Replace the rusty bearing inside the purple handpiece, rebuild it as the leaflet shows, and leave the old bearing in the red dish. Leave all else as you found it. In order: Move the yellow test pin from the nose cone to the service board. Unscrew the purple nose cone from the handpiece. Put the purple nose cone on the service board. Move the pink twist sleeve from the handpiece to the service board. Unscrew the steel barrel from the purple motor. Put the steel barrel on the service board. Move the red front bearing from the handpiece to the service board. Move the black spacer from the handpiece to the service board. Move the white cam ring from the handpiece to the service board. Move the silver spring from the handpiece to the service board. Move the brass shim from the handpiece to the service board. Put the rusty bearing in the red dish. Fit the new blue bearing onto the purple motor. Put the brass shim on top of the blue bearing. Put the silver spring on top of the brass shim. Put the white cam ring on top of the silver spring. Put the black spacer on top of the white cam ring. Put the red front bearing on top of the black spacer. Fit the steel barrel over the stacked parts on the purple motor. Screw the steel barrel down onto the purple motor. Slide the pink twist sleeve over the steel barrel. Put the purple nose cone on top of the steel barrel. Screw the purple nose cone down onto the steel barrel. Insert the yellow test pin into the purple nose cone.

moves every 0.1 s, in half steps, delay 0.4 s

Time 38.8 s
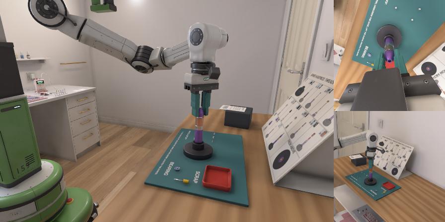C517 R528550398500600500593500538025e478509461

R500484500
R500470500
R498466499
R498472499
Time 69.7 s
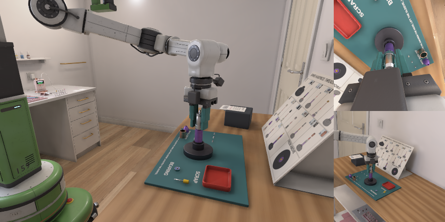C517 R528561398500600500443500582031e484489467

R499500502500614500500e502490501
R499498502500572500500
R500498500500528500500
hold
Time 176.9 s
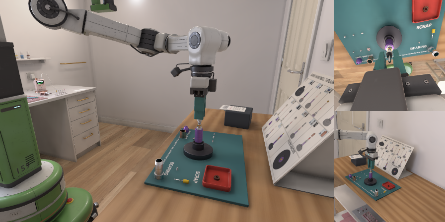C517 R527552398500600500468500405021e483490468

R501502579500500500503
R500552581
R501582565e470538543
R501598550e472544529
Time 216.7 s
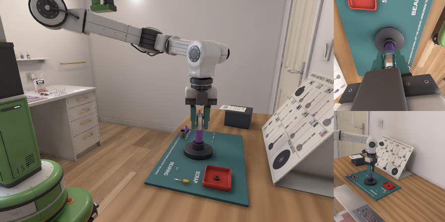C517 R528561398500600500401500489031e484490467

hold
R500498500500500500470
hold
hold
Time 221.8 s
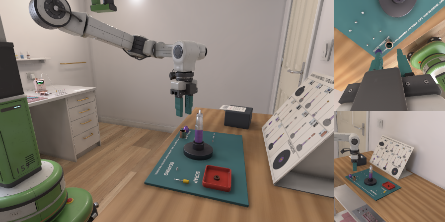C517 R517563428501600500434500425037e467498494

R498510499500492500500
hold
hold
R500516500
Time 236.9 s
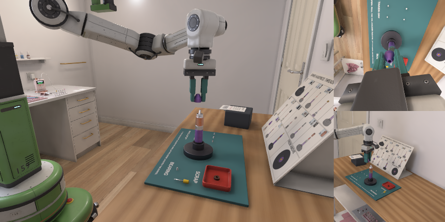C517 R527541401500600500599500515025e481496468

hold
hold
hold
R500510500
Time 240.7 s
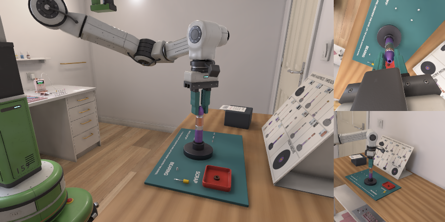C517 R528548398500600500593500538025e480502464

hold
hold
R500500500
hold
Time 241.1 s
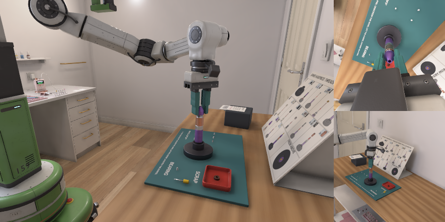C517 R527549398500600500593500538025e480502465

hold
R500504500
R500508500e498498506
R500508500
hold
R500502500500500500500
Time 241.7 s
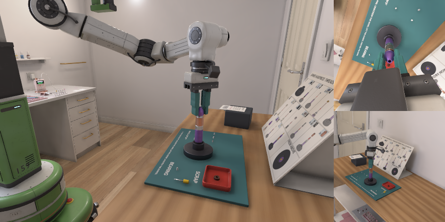C517 R527549398500600500593500538025e480502464

hold
R500502500500508500500
R500502500500548500500
R500502500500594500500
R500502500500618500500e505478510
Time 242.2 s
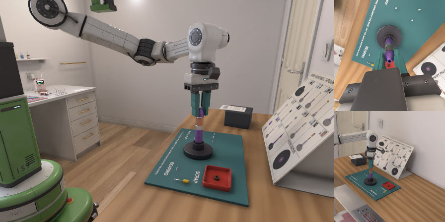C517 R528550398500600500593500538025e480502465

R500502500500622500500
R502502501500622500500e506476509
R500502500500622500500
R500502500500622500500e506478506
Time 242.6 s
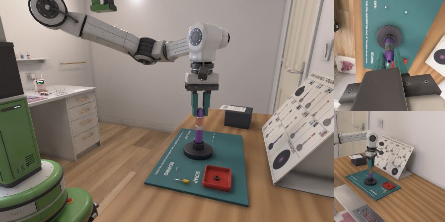C517 R528550398500600500599500483025e481499466

R500502500500622500500
R500502500500622500500e504480505
R501502498498622499500
R501502498500622500500
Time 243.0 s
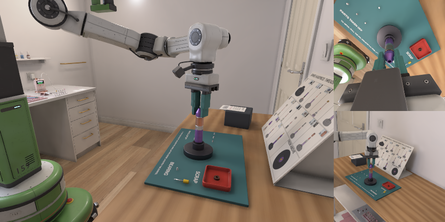C517 R528550398500600500549500413025e482494467

R501502498500622500500e504484500
R501502498498622499500
R501502498498622499500e504484500
R501502498501622498500
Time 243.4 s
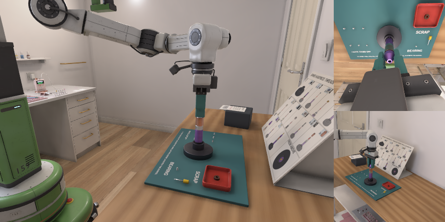C517 R528550398500600500463500407025e483491467

R501502498501622498500e503482502
R501502498500620500500
R501502498500620500500
R498500499498622499500e503490499
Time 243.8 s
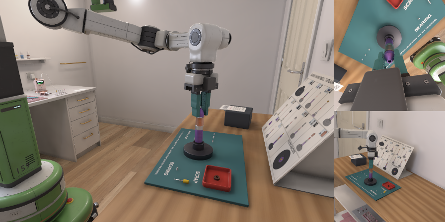C517 R528550398500600500405500470025e484487468

R498500499498622499500
R498500499500622500500e504488498
R498500499500622500500
R498500499500622500500e502488501
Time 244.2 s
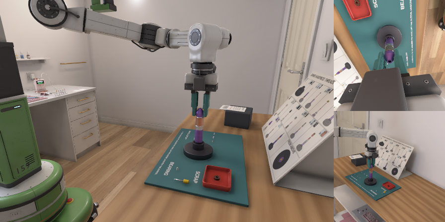C517 R528550398500600500416500555025e485485468

R500500500498622499500
R500500500500622500500e502488501
R500500500500612500500
R498500499500572500500
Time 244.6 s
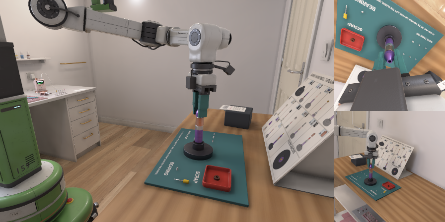C517 R527550398500600500490500599025e485482468

R498500499498528499500
hold
R500500500500500500500
hold
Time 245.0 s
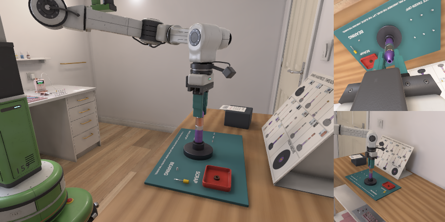C517 R527550398500600500560500580025e485481468

hold
R498500499500500500510
R498500499500500500506
hold
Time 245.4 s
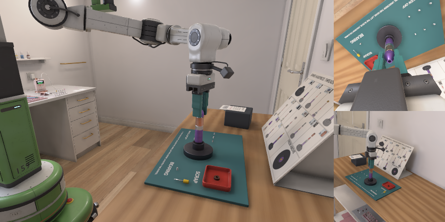C517 R527550398500600500562500579025e485481468

hold
R500500500
hold
R500500500500492500500
R500500500500454500500
R500498500500412500500e499502502
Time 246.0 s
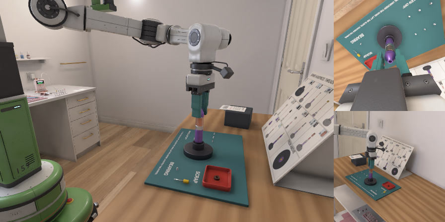C517 R527550397500600500562500579031e485481468

R499498502500392500500
R499498502500388500500e499504502
R500500500500386500500
R500498500500386500500
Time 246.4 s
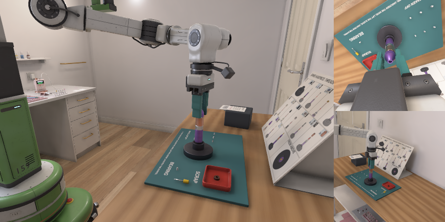C517 R527551397500600500543500590031e485482468

R500500500500386500500e498508499
R500500500500386500500
R500500500500386500500
R500500500500386500500e499510497
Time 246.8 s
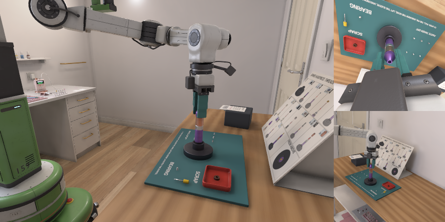C517 R527550398500600500463500593031e485484468

R500500500500386500500
R500498500500388500500e498508499
R497500501500388500500
R500498500500386500500e498510499
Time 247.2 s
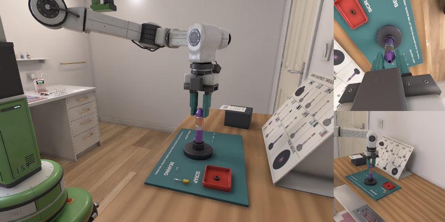C517 R527551398500600500406500535031e484486468

R500500500499386502500
R500498500499386502500
R497500501500386500500e497512498
R500500500500386500500
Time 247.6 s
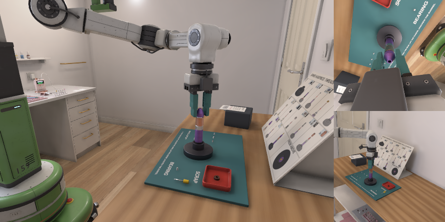C517 R527551398501600500411500455031e484488468

R500500500500388500500
R500500500500388500500e497516498
R498498499500386500500
R500498500500386500500e495516497
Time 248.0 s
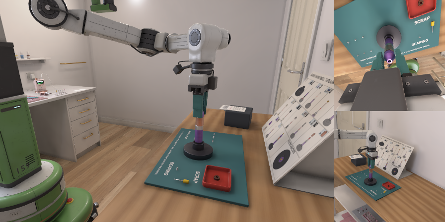C517 R527550398500600500484500401031e483491468

R500500500500386500500
R500500500500386500500e495516497
R498502499500386500500
R500498500500388500500
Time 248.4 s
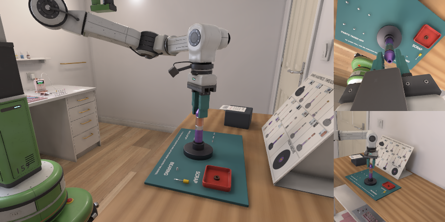C517 R527550398500600500553500415031e482495467

R498498499500388500500e493518496
R500500500500394500500
R500500500500432500500
R500500500500474500500
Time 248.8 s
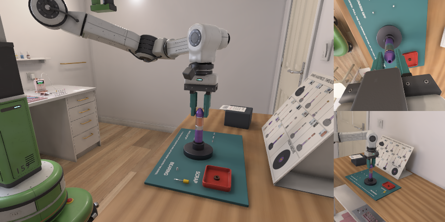C517 R527550398500600500598500482031e481500466

hold
hold
R499500502500500500469
hold
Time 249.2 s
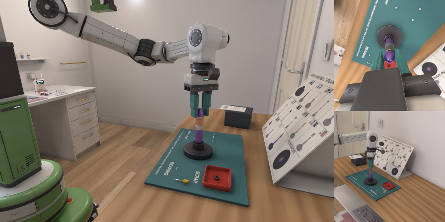C517 R528550398500600500591500542031e480502465

hold
hold
hold
hold
R498500499500508500500
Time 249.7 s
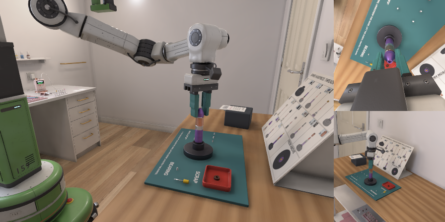C517 R527550398500600500591500542031e480502465

R498500499500546500500
R498500499500588500500e506480509
R498500499500610500500
R498500499500614500500
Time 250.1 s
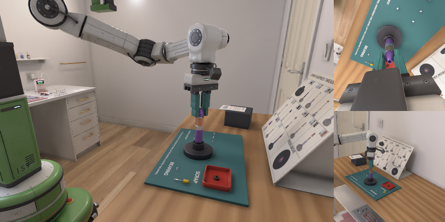C517 R527550398500600500591500542025e480502465

R498500499500614500500e506478506
R498500499500614500500
R498500499500614500500
R497500501500614500500e506480506
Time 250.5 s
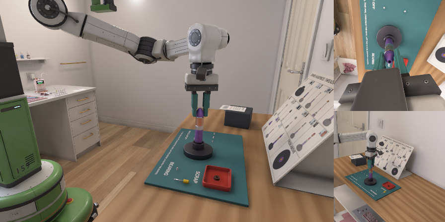C517 R528550398501600500598499480025e481498466

R497500501500612500500
R497500501500612500500
R497500501500614500500e505480503
R497500501500614500500
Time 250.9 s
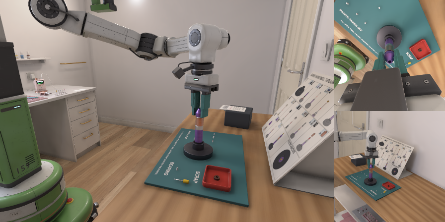C517 R528550398500600500551500414025e482494467

R497500501500614500500
R497500501500614500500
R499500502500614500500e504484500
R499500502500614500500
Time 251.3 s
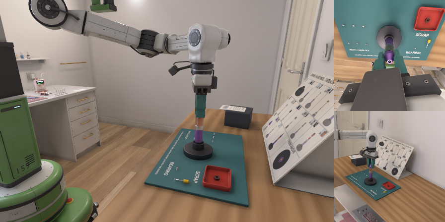C517 R528550398500600500471500404025e483490468

R499500502501614498500
R499500502501614498500e503484502
R499500502500612500500
R499500502500612500500
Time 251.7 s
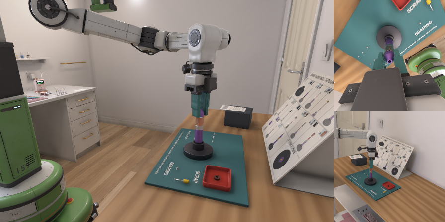C517 R528551398500600500410500457025e484487468

R499500502501614498500e503490499
R500500500501614498500
R500500500500614500500e503486499
R500500500500614500500
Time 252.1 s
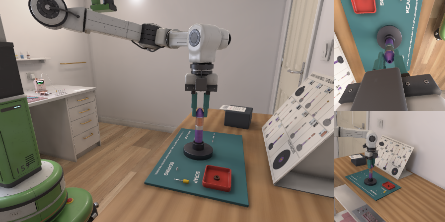C517 R527551397500600499407500537025e484485468

R500500500501614498500
R500500500501614498500e502490501
R500500500500614500500
R500500500500606500500
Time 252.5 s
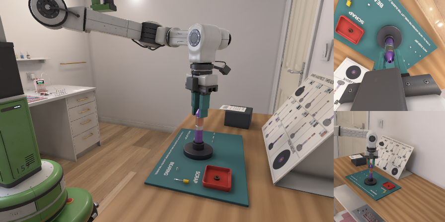C517 R527551398500600500465500594025e485482468

R500500500500566500500
R500500500500526500500
hold
hold
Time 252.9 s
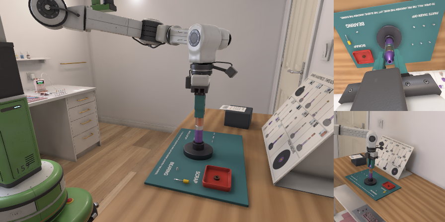C517 R527551398500600500545500589025e485481468

R500500500498498499510
R500500500498498499506
R500500500500500500500
hold
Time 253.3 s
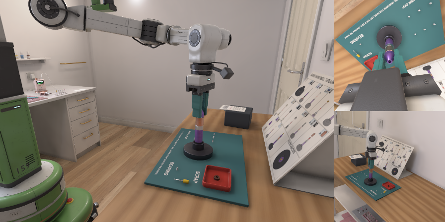C517 R527551398500600500562500578025e485481468

hold
hold
R500500500500492500500e501496498
R500500500500454500500e500498500
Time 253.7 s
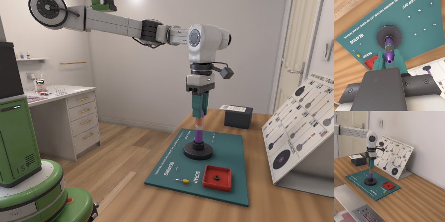C517 R527551398500600500562500579031e485481468

R500498500500412500500
R498498499500390500500e498504503
R498500499500386500500
R500500500500388500500
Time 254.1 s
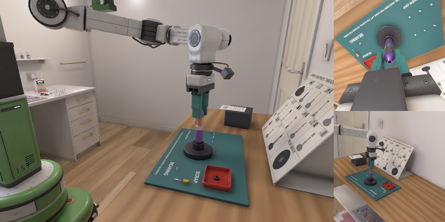C517 R528551398500600500551500586031e485481468

R500500500500388500500e498510499
R500498500500386500500
R500498500500386500500e499508497
R500500500500386500500
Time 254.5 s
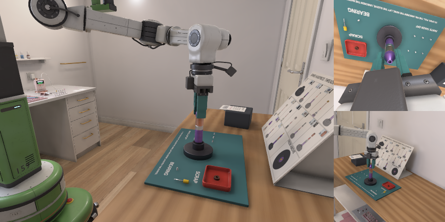C517 R527551398500600500473500596031e485483468

R500498500500386500500e499508497
R500500500500386500500
R500500500500386500500e498510499
R497500501500386500500
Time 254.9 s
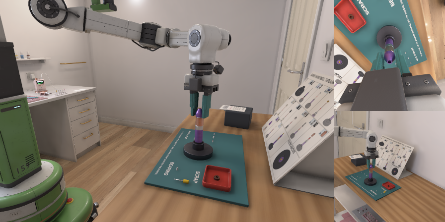C517 R528551398500600500411500545031e484485468

R499498502500388500500e497510501
R500500500500388500500
R500500500500386500500e498514496
R498500499499386502500
